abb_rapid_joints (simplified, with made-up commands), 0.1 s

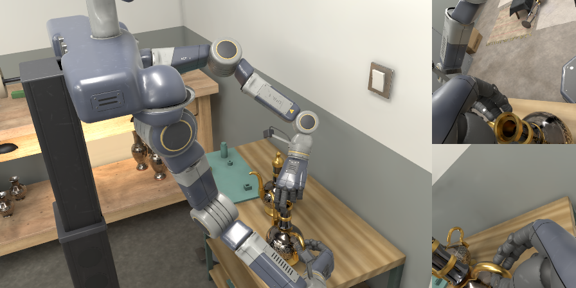R joints -6 21 81 52 44 -101 -45, 429 -215 129, 4 97 -26, 100 -4 0, 11, tips 15 34 124, 24 59 125, 6 61 125, -10 40 64, -21 39 58. L joints -14 85 -133 42 -17 67 69, 431 -111 207, 0 0 -100, 78 63 0, 36, tips 14 -20 124, 24 -71 125, 6 -71 125, -10 -43 56, -22 -42 51. Torso joints 712. Base. Camera -113 -955 969, 33 81 -49, 91 -40 -6
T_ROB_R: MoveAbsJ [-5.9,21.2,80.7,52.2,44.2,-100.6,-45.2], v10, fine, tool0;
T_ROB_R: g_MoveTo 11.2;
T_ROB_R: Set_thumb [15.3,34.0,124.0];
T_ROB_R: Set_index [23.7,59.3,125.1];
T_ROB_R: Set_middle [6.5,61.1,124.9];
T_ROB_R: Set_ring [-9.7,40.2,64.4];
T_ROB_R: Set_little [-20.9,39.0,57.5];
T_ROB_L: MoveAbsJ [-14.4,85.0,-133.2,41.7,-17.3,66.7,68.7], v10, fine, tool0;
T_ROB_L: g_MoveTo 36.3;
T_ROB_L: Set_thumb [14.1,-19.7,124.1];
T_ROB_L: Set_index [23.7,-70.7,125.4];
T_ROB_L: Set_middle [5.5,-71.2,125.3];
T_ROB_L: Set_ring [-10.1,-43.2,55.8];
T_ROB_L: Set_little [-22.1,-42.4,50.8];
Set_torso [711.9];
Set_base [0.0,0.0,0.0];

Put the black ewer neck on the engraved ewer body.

T_ROB_R: g_MoveTo 9.5;
T_ROB_R: Set_thumb [15.5,35.6,123.7];
T_ROB_R: Set_index [23.4,57.8,124.8];
T_ROB_R: Set_middle [6.4,61.2,124.9];
T_ROB_R: Set_ring [-9.8,40.2,64.6];
T_ROB_R: Set_little [-20.7,39.6,56.9];
T_ROB_L: MoveAbsJ [-13.9,85.6,-133.3,43.3,-17.5,65.3,68.9], v80, fine, tool0;
T_ROB_L: g_MoveTo 40.0;
T_ROB_L: Set_thumb [14.2,-17.6,124.2];
T_ROB_L: Set_index [23.1,-73.2,125.3];
T_ROB_L: Set_middle [5.5,-73.7,125.3];
T_ROB_L: Set_ring [-10.3,-43.4,55.7];
T_ROB_L: Set_little [-21.7,-42.4,50.7];
Set_base [0.0,0.1,0.0];
